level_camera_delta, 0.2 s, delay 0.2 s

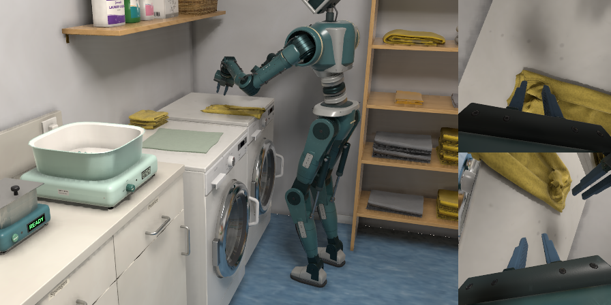R 121 603 2912, -63 77 -12, -72 -63 -28, 29. L -42 602 2799, -21 85 48, 93 32 -17, 31. Base. Camera 703, 0 32 95, 100 0 0

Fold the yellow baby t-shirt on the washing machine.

R478500524477524489500 L496503505503487486500 B500500500
